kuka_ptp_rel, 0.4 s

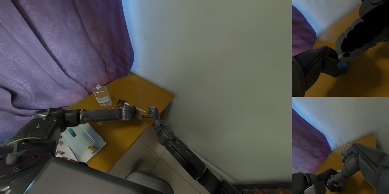R joints 15 14 -56 95 -44 -20 151, 479 116 866, 26 96 -14, 96 -26 -2, 29, tips 13 -12 102, 14 28 52, 4 31 57, -8 27 50, -20 33 46. L joints 43 50 -79 109 15 -68 83, 479 199 766, 0 0 -100, -98 -18 0, 16, tips 13 -25 104, 21 -53 105, 5 -53 105, -8 -33 51, -18 -33 46. Torso joints 730. Base. Head 14 49. Camera 129 21 1397, 64 16 -75, 25 -97 0

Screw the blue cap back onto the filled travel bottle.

R: PTP_REL {A1 0.01, A2 0.03, A3 -0.02, A4 0.06, A5 0.04, A6 -0.04, A7 -0.02}
R: GRIP(33.2)
L: PTP_REL {A1 2.97, A2 1.89, A3 2.50, A4 6.08, A5 4.84, A6 -6.34, A7 -0.73}
L: GRIP(1.4)
L: SET_ring({ring_x 0.1, ring_y 0.1, ring_z -1.5})
L: SET_little({little_x 0.0, little_y 0.0, little_z -1.0})
